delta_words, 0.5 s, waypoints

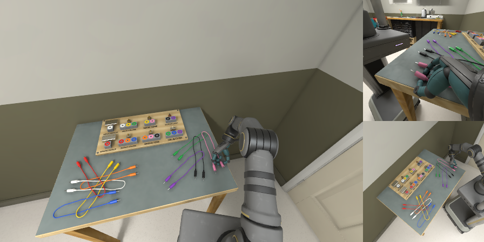R 192 656 349, 12 73 -67, -98 0 -18, 10, tips 15 23 90, 15 56 91, 5 36 62. Base. Camera 655, 0 71 70, 100 0 0

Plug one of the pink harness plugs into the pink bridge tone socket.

R left 5 down 2 near 2 tipaway 0 open 2t499499501i500501501m500500501 B500500500
